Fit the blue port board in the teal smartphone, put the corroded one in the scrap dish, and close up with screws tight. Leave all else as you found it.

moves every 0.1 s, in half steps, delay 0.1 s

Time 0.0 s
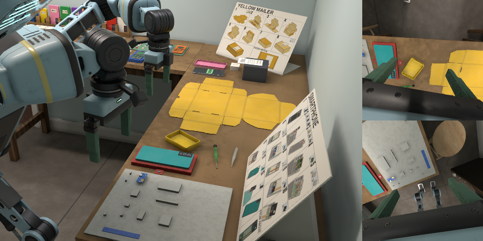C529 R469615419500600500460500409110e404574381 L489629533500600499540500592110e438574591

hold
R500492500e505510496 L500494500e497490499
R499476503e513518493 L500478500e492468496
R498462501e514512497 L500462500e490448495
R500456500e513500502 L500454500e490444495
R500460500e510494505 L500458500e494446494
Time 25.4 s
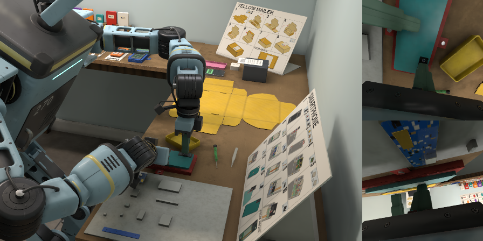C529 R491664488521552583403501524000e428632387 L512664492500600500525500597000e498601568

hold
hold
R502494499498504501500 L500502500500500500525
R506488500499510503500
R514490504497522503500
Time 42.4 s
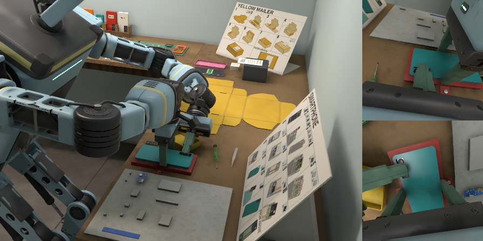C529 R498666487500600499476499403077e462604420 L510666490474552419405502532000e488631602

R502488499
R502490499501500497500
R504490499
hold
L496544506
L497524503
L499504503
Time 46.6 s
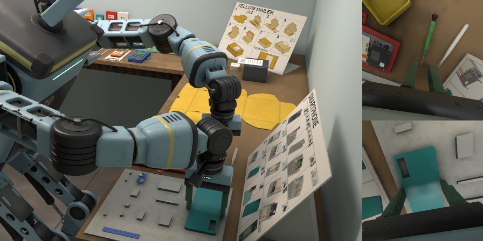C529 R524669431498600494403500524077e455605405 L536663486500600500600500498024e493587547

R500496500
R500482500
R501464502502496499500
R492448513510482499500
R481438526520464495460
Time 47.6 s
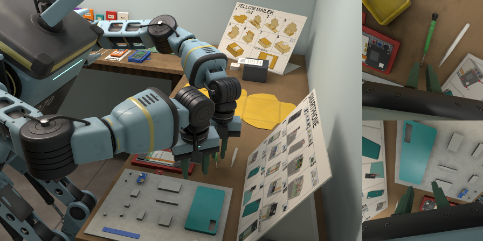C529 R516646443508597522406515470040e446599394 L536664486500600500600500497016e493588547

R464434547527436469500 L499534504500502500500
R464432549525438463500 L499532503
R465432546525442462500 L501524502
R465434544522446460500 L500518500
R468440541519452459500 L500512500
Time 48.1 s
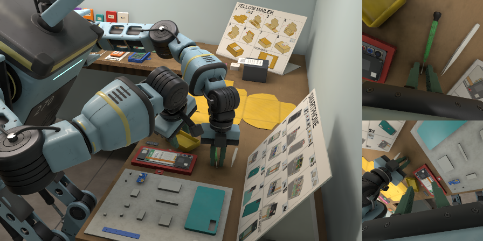C529 R506627455517584552447552433040e437601386 L536672487500600500600500496016e493592547

R475454532516464467500
R485472518510478480500 L500508500500500500484
R494488508506490492500
Re497492497 L503510501500500500500
R502500499500500500500
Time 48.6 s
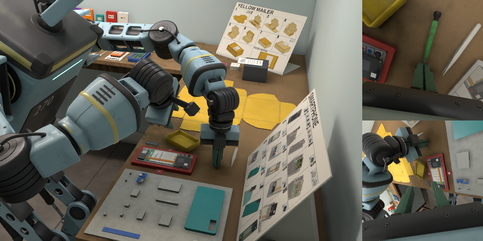C529 R501618462521574564477567430040e433604383 L535672487500600500600500496002e493592547

hold
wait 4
R504502501
hold
hold
hold
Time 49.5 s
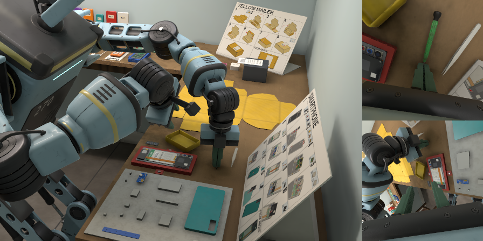C529 R501618462521574564477567430040e433602382 L536672487500600500600500496001e493592547

L502496499
L500482500500502500500
L497460499498510501500
R500500500 L491448499494522500500
L485460499489544500500e503468533
L483476500485568501500e507484538
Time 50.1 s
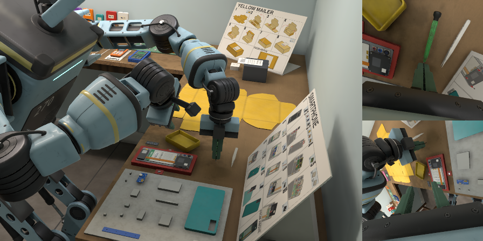C529 R502619461521574564477567430040e433602383 L534663487499600496597500478001e494586552

L478486499480580498500e511496549
L479488501477584495500e511502555
L477490502478584493500
L477486500477584489500
L477488500476584485500
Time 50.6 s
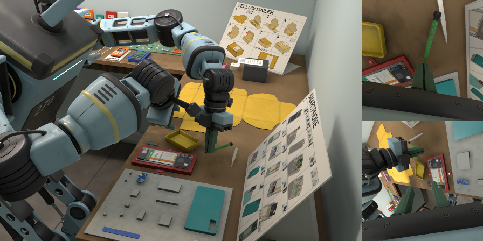C529 R502619462521574564477567430040e432602383 L529660487494598481560488421001e496586562

L477488502475582483500
L478488499474582481500
L478488499473582478500
L477488502472580474500
L477488502471578472500
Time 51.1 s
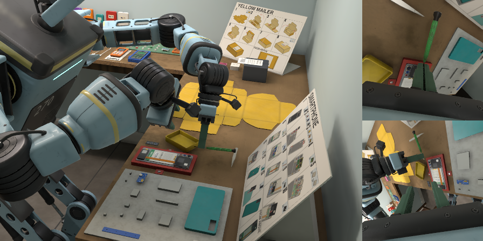C529 R502619461521574564477567430040e432602383 L522656487488592464484462409001e498592575

L479486501470576468500e499522539
L479486501469574466500e497524539
L477486500468574465500e495528540
L477488502467572461500
L479486501466570457500
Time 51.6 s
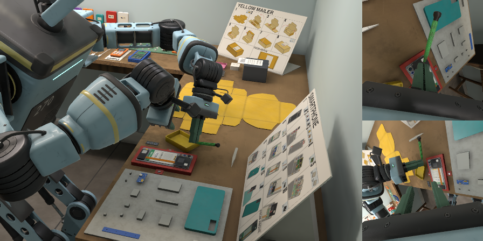C529 R502619461521574564477567430040e432602382 L516653487483584448420458458001e497599586

R501504504 L477488502466568457500
R505522520 L479488501467564454500
R511544536 L481488500468558456500
R515558550 L485492501475544466500
R516564556 L492496501484528478500
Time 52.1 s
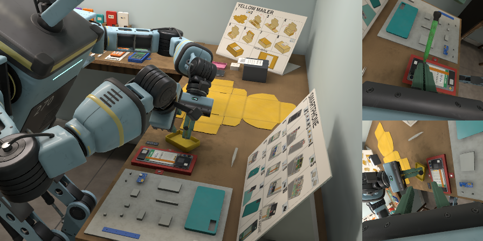C529 R503625467521574564477567430040e435604384 L511649487479573434403492522001e495608595

R514560552 L496496499
R513552544502500499500
R511536530 L500498500500500500500
R507522519 L500500500
R503510509
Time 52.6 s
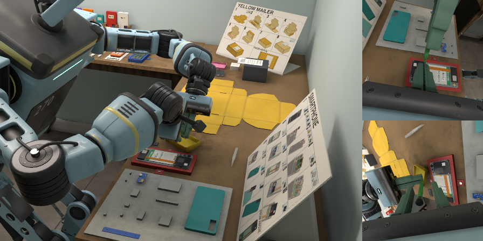C529 R507639478521574564477568430040e441611391 L510649487478571433405500531001e494611597

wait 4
R498498501
hold
hold
R499500498
hold
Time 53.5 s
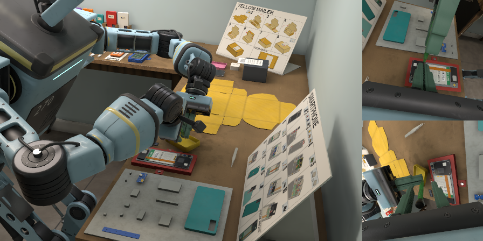C529 R507639479521574564477568430040e442612391 L510649487478571433405500531001e494611597

R500500500
R503502503498500501482
R507508508495498504500
R509514514495498504500
R508518516
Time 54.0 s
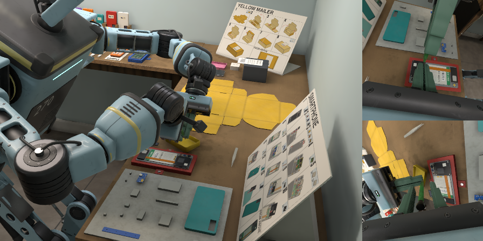C529 R508640480520575563477566429026e443612392 L510649487478571433405500531001e494611597

R505518513
R504514511
R503508508
hold
hold
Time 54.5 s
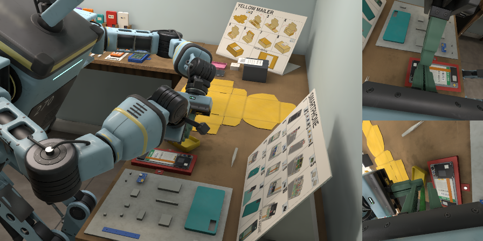C529 R509644483519576563477565428022e446613395 L510649487478571433405500531001e494611597

R500500500500500500478
hold
R500500500
hold
hold
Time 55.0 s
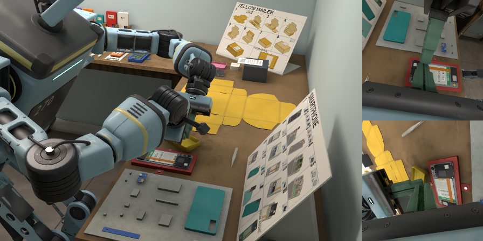C529 R509644483519576563477565428008e446613395 L510649487478571433405500531001e494611597

hold
L500500500500500500519
hold
hold
hold
L502494506
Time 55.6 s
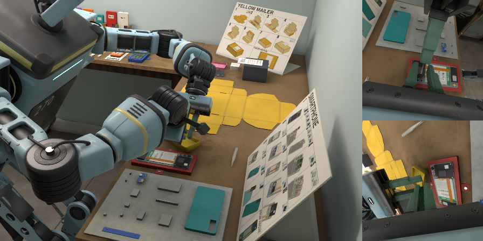C529 R509644483519576563477565428008e446613395 L510649487478571433405500531020e494611597

L505486513
L509476533
L514470557e486480545
R500500500499506504500 L520476582
R501500502500514513500 L526490603
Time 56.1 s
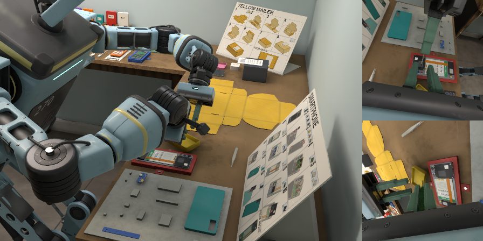C529 R509644483519576562476565428008e446613395 L512643497478571433405500531020e493608603

R499500503500528523500 L527498613
R499502504499546539500 L527500611
R499502504500560549500e515472514 L520500593
R498504505501568551500 L514500565
R497502503499572551500 L508500535
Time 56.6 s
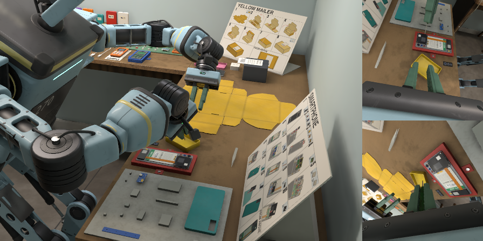C529 R509644484517581555431550447008e448609397 L519642524478570433405499531020e483609621

R497502503498572549500
R499502504500574547500
R499502504499576545500e516472520
R497502503496576544500 L500500500499500498500
R497502503496578542500
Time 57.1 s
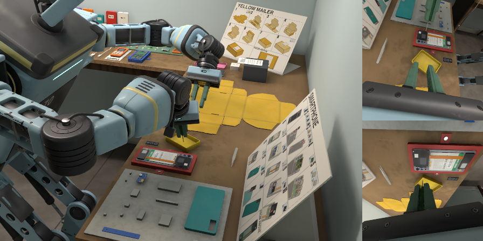C529 R509645485514589543401510510008e452602402 L520642527478571433405499531020e482608623

R498502505497580539500
R499500504496580536500
R499502503495580534500
R499502503492582532500e514470527
R499502503492584531500
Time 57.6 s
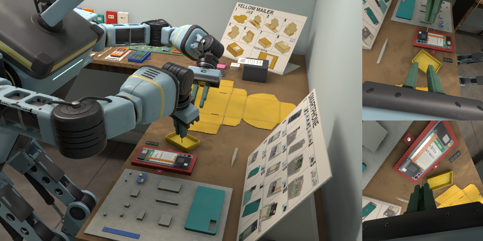C529 R508645486509595531437482575008e456597408 L520643527478570433405500531020e481609623

R498500505492584526500
R498500505492584524500
R497500503491584522500
R499500503490586520500
R499502503490586519500
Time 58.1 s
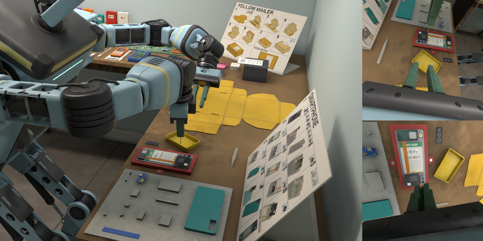C529 R508645487505598517515482597008e460590416 L520642527478570433405500531020e481609623

R498502505490586514500e509474533
R499500504487586511500
R499502503489582510500
R497508503490576508500
R499518503491556505500 L502500499
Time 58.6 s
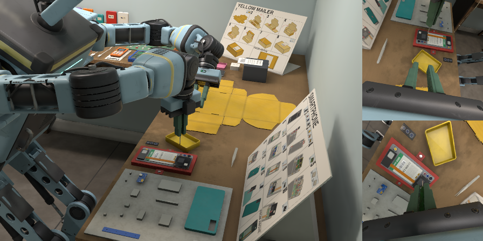C529 R507646488501600504582497558008e462584424 L520643527478570433405500531020e481608623

R501532502494532502500
R500536500498514501500
R498528501 L500500500
R498516501
hold
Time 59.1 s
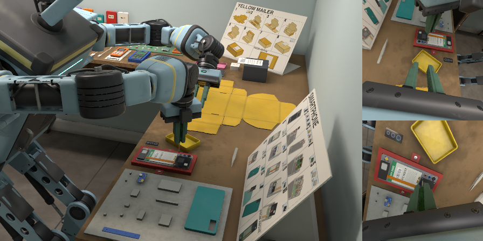C529 R507653489500600500592500539008e463586427 L520643527478570433405500531020e481608623

hold
hold
R500512500
R500522500500492500500
R500518500500450500500
R500508500498406501500
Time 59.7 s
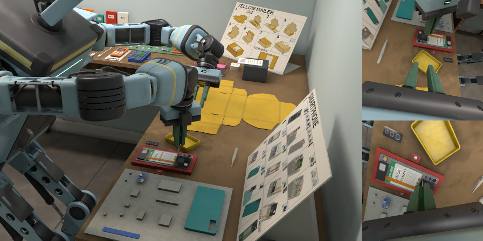C529 R507656489500600500591500541008e464588427 L520643527478570432405500531020e481608623

R500508500498388501500
R500508500500386500500e501512497
R500508500500386500500e502510499
R500508500500386500500e501510497 Le502494499
R500508500500384500500e502512499
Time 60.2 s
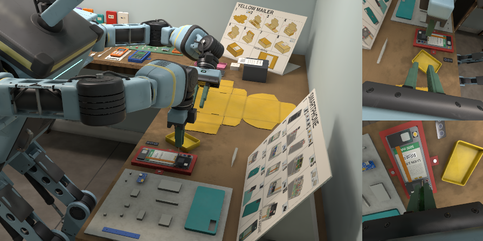C529 R507656489500600500517500599008e464590427 L520643527478570433405500531020e481609623

R500508500500382500500e502512499
R500508500500380500500e503510501
R500508500500380500500
R500508500500380500500
R498508501498380501500
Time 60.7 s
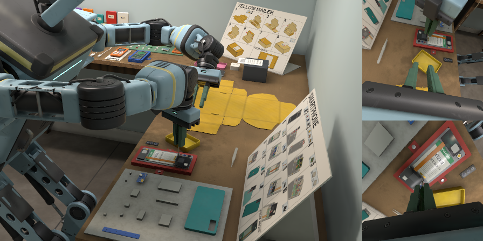C529 R507656489500600500420500560008e464592426 L520643527478570432405500531020e481608623

R498508501498382501500
R500508500501384502500
R500508500501386502500
R500508500500386500500
R498508501500386500500e499502498
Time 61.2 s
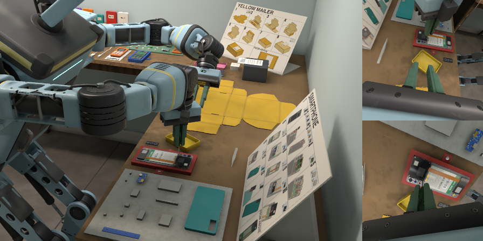C529 R507656489500600500410500456008e464595426 L520642527478570432405500531020e481608623

R500508500498386501500
R500508500498386501500
R499508498500386500500
R499508498500408500500
R500508500500452500500
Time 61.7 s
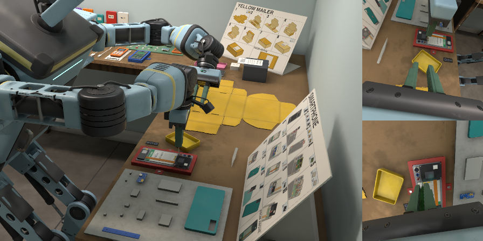C529 R507656489500600500496500400008e464596426 L520643527478570432405500531020e481608623

hold
hold
R500498500
R500490500501506502500
R500488500500546500500
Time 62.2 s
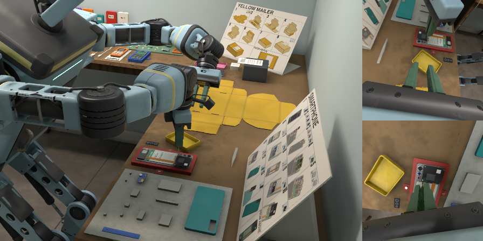C529 R507656489500600500517500401008e464596426 L520643527478570432405500531020e481608623

R500492500500590500500
R501498502500610500500e499486503
R501500502500612500500
R501500502500612500500
R500502500502614499500
